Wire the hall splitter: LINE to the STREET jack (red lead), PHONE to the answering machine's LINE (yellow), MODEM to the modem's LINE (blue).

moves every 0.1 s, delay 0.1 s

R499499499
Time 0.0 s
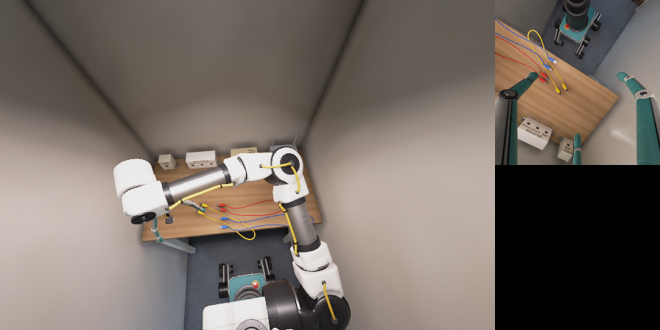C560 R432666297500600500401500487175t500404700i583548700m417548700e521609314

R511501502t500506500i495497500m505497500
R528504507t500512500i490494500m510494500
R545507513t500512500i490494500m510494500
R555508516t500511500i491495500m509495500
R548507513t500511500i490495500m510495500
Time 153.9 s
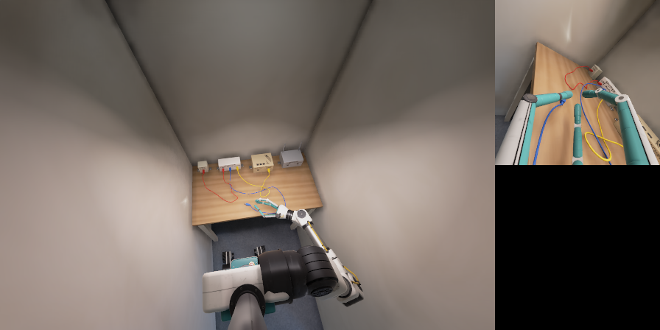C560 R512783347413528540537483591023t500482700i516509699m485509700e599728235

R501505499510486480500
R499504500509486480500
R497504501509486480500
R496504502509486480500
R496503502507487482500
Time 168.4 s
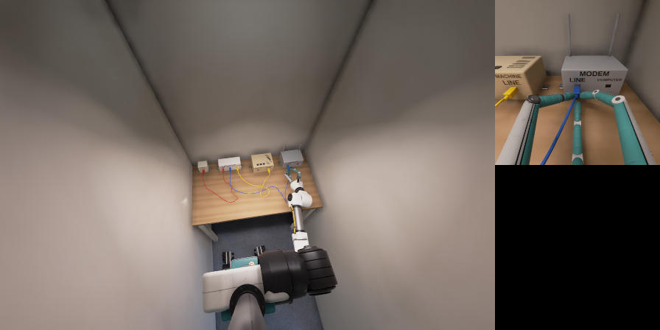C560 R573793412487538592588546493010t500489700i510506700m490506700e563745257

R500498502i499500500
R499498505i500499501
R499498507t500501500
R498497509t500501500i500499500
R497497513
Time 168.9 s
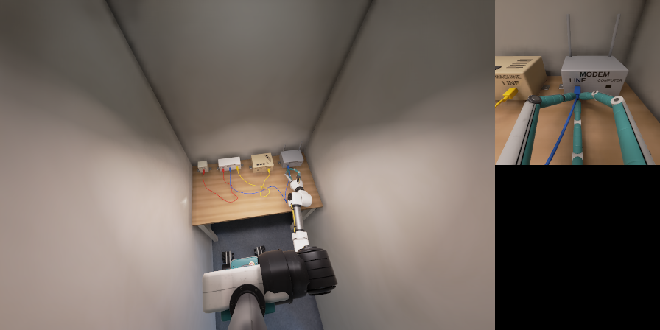C559 R573793413487538592588546493008t500490699i509506700m492505700e563745259

R497497515
R497498516i500497500
R498499514
Rt500499502i500495500
R498499513t500498502
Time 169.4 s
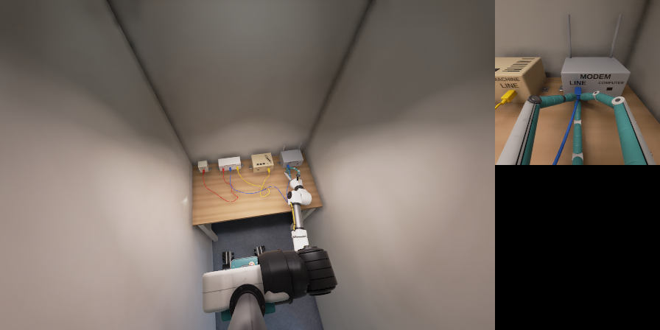C559 R572792416487538592588546493007t500492698i509508699m491505700e563745263

R497499512t500500501i497495499m505497498
R498499507t500504499i492492497m510494496
R499499502
R501499498
R501499494
R501499494
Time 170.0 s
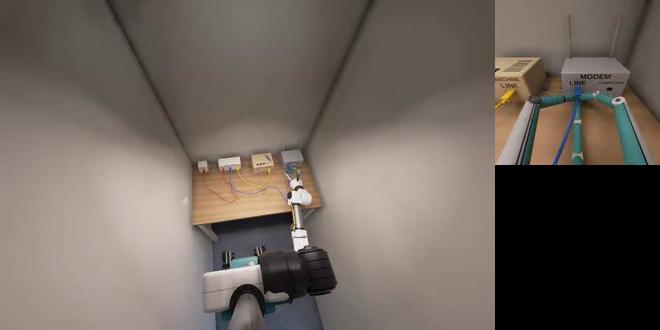C559 R572792415487538592588546493006t500492698i508508699m493504699e563745261

Ri493494497m507496497
Rt500503499i495495498m505498498
Ri496496498m504499498
Rt500502500i497496499m502499499
R499498497t500501500i498497499m501500500
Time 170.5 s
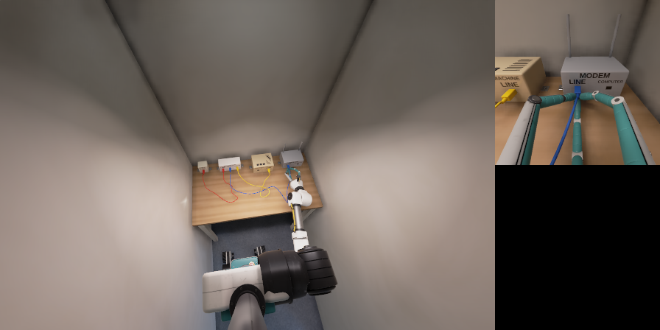C560 R573792413487538592588546493004t500491699i508507699m494503699e563745258

Ri500499500
R499498496t500493500i506502500m494504500
R500498494t500481501i517509501m482511501
R501499490t500473501i523513501m474515501
R503498487t500479500i519511500m479512500
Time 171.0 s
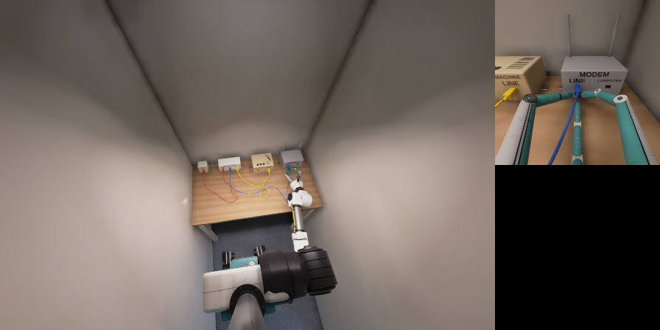C560 R573792412487538592588546493029t500477700i518510700m483510700e563745258

R507498480t500490499m486508499
R512497473500500500500m487508500
R514484471m486509501
R513469472m485510501e517495470
R505454473497496499500m487508501e520493472
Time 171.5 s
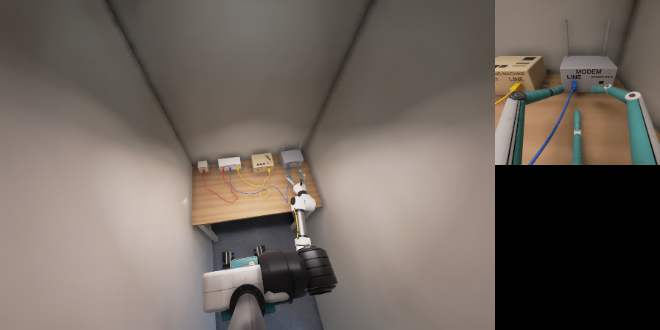C560 R577789405487538592588547493063t500462699i533519699m467519699e565745251

R496444473495493498500m499500500e524491475
R485442470493493496500m505497500e513494476
R479444467493495494500m507496500e501497477
R477449468494497495500e496499480
R481454472495498497500e500498485
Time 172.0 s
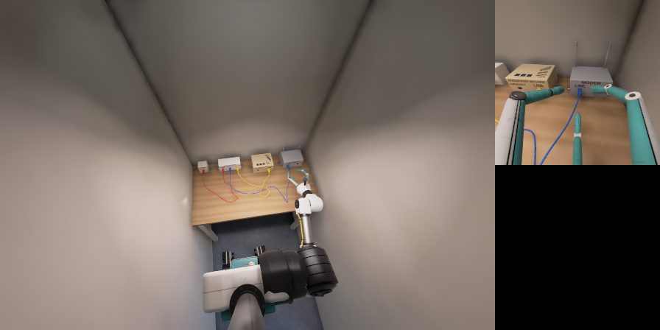C560 R573770393483545588591542496064t500462699i533519699m466520699e569743240

R486464479496499499500
R491474485497499500500
R494485491
hold
hold
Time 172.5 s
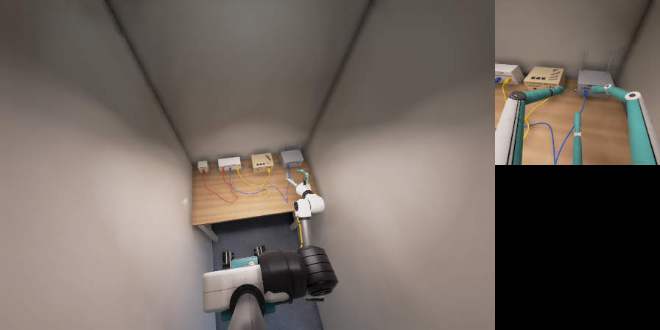C560 R569758386483550585591541495063t500462699i533519699m467519699e568743236

hold
hold
hold
hold
hold
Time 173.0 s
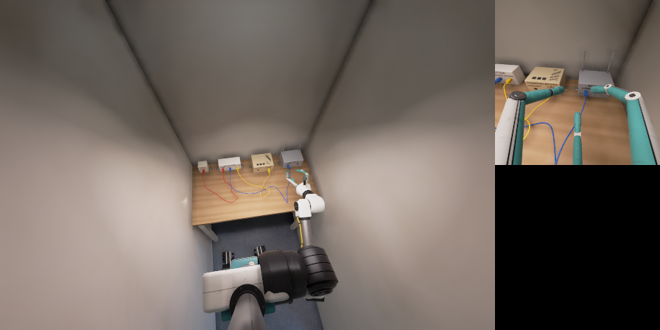C560 R569758386483550585591541495063t500462699i533519699m467519699e569743236

hold
hold
hold
hold
hold
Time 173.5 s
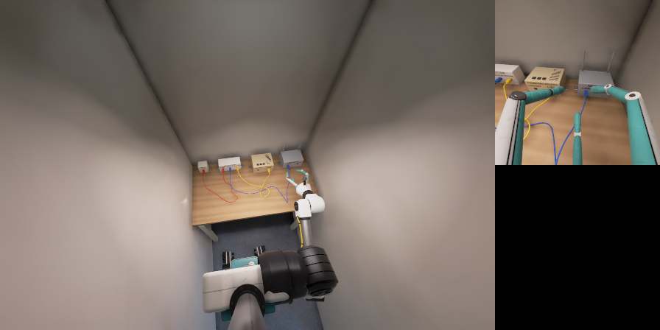C560 R569758386483550585591541495063t500462699i533519699m467519699e569743236

done
